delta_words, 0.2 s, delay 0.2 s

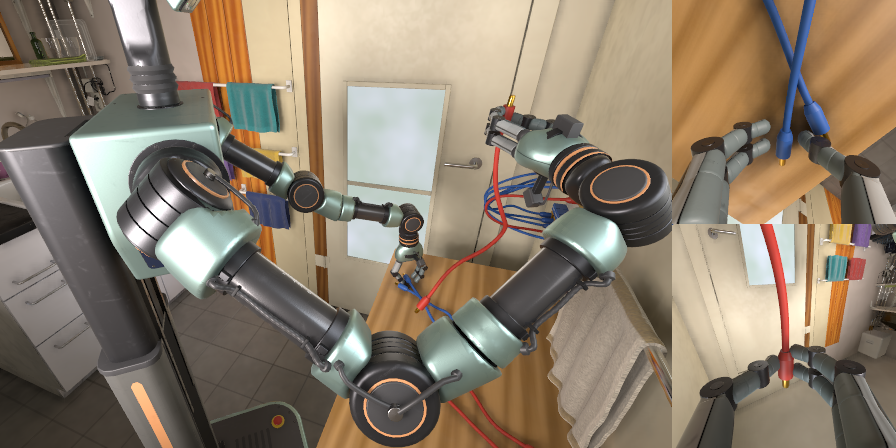R 271 133 543, -12 -14 98, -99 0 -12, 9, tips 0 -12 143, 12 14 146, -12 15 146. L 227 723 869, 10 99 4, -96 10 -28, 30, tips 0 24 145, 12 -23 146, -12 -23 146. Base. Camera 1523, -1 51 86, 100 2 0

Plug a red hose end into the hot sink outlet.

R right 0 close 9t500530480i500474487m500472486 L right 0 open 1t500501500i500500500m500500500 B500500500
